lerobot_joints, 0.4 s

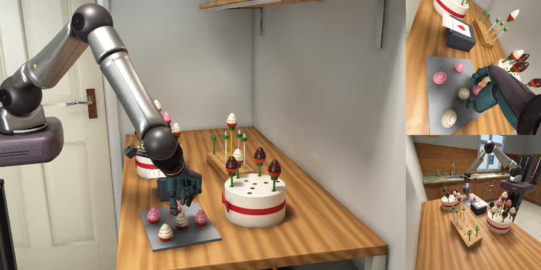R joints 41 57 -10 84 54 61 -136, 466 -283 74, 0 0 -100, 61 79 0, 45, tips 15 17 124, 24 77 125, 7 77 125, -10 40 66, -21 39 60. Torso joints 780. Base. Camera 289 -1302 550, 22 94 -26, 97 -24 -3
{"j1.pos": 41.0, "j2.pos": 56.7, "j3.pos": -10.0, "j4.pos": 83.8, "j5.pos": 53.6, "j6.pos": 61.3, "j7.pos": -135.7, "grip.pos": 47, "thumb_x.pos": 14.9, "thumb_y.pos": 16.6, "thumb_z.pos": 124.4, "index_x.pos": 24.1, "index_y.pos": 77.2, "index_z.pos": 125.4, "middle_x.pos": 6.8, "middle_y.pos": 76.9, "middle_z.pos": 125.4, "ring_x.pos": -9.8, "ring_y.pos": 40.1, "ring_z.pos": 66.0, "little_x.pos": -21.4, "little_y.pos": 38.8, "little_z.pos": 59.8, "t1.pos": 780.1, "forward.pos": 0.0, "left.pos": 0.0, "turn_left.pos": 0.0}

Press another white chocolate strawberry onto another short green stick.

{"j1.pos": 41.2, "j2.pos": 61.7, "j3.pos": -9.8, "j4.pos": 82.2, "j5.pos": 55.8, "j6.pos": 59.2, "j7.pos": -138.7, "grip.pos": 45, "thumb_x.pos": 14.9, "thumb_y.pos": 19.7, "thumb_z.pos": 124.4, "index_x.pos": 24.0, "index_y.pos": 74.2, "index_z.pos": 125.4, "middle_x.pos": 6.3, "middle_y.pos": 73.9, "middle_z.pos": 125.4, "ring_x.pos": -9.9, "ring_y.pos": 40.1, "ring_z.pos": 65.4, "little_x.pos": -21.2, "little_y.pos": 38.7, "little_z.pos": 59.8, "t1.pos": 781.0, "forward.pos": -0.1, "left.pos": -0.1, "turn_left.pos": 0.0}
